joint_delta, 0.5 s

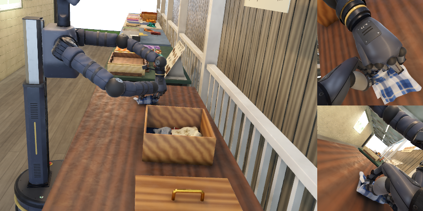R joints 59 36 -78 83 134 -48 -83, 506 -5 53, -2 50 -86, -9 86 50, 0, tips 12 37 125, 24 51 125, 8 52 126, -10 43 56, -22 42 51. L joints 89 1 -111 50 109 -69 -37, 594 5 53, -8 49 -87, -9 86 50, 0, tips 14 -36 125, 25 -50 125, 6 -51 124, -11 -43 56, -22 -42 51. Torso joints 647. Base. Camera 192 -1923 686, 21 92 -33, 98 -19 8

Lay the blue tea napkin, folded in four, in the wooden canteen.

R470513518469511467452500t505521493i497492497m498489494r500500500l500500500 L450446540415455487483500t502480493i497509496m499507496r500500500l501501500 T502
